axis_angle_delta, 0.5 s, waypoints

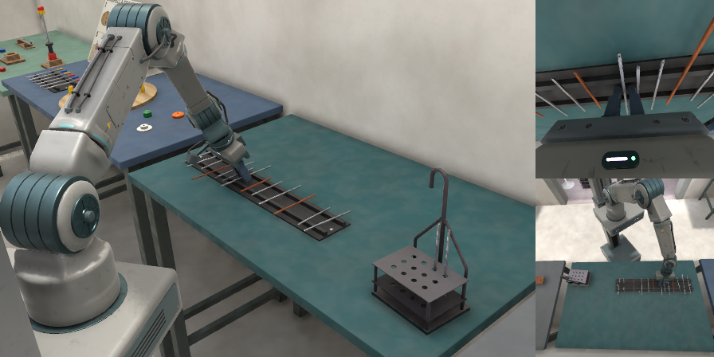R 717 -54 823, 34 -25 -91, 60 80 0, 13. Base. Camera -561 -548 1522, 84 28 -46, 28 -96 -7

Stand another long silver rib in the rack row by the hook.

position: 0.0 0.0 0.1; rotation: -0.16 -0.99 -0.03 0.1; gripper: 0.0
base: 0.0 0.0 0.0
